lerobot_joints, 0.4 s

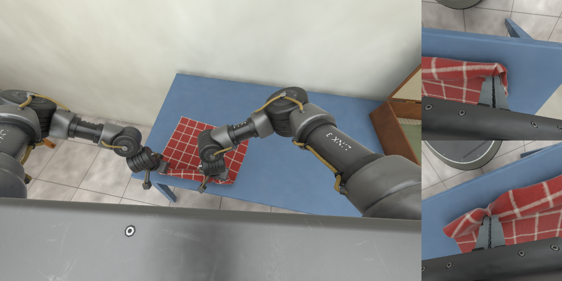R joints 68 -8 -121 93 -67 -30 28, 359 -2 22, 14 -4 -99, 27 96 0, 2. L joints 67 37 -122 114 -40 -46 -44, 387 234 23, 25 -7 -97, 27 96 0, 2. Torso joints 835. Base. Head 3 60. Camera 117 4 754, 50 3 -87, 5 -100 0
{"right_j1.pos": 68.4, "right_j2.pos": -7.7, "right_j3.pos": -121.1, "right_j4.pos": 92.6, "right_j5.pos": -67.2, "right_j6.pos": -29.8, "right_j7.pos": 28.5, "right_grip.pos": 2, "left_j1.pos": 67.2, "left_j2.pos": 37.3, "left_j3.pos": -122.1, "left_j4.pos": 113.5, "left_j5.pos": -40.1, "left_j6.pos": -45.5, "left_j7.pos": -43.9, "left_grip.pos": 2, "t1.pos": 835.4, "forward.pos": 0.0, "left.pos": 0.0, "turn_left.pos": 0.0, "pan.pos": 2.9, "tilt.pos": 60.1}

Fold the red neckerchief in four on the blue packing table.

{"right_j1.pos": 68.3, "right_j2.pos": -7.1, "right_j3.pos": -121.2, "right_j4.pos": 93.3, "right_j5.pos": -66.8, "right_j6.pos": -30.3, "right_j7.pos": 28.4, "right_grip.pos": 15, "left_j1.pos": 66.8, "left_j2.pos": 38.2, "left_j3.pos": -122.2, "left_j4.pos": 113.4, "left_j5.pos": -38.5, "left_j6.pos": -45.4, "left_j7.pos": -45.7, "left_grip.pos": 17, "t1.pos": 835.4, "forward.pos": -0.1, "left.pos": 0.0, "turn_left.pos": 0.0, "pan.pos": 2.9, "tilt.pos": 60.1}
